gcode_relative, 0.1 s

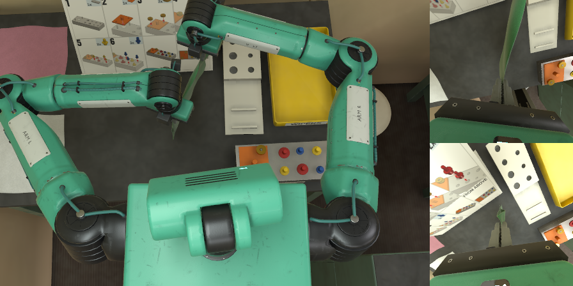R 568 43 1069, 1 1 -100, -35 -94 -1, 2. L 387 115 1069, 0 0 -100, -37 -93 0, 3. Base. Camera 10 6 2221, 26 0 -97, 0 -100 0

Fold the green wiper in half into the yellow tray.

T1 G91 G1 X0.0 Y-0.4 Z0.0 A0.0 B0.0 C0.0 S0.0
T2 G91 G1 X0.0 Y-0.4 Z0.1 A0.0 B0.0 C0.0 S5.7
M100 (base) 5.0 -6.4 -2.4
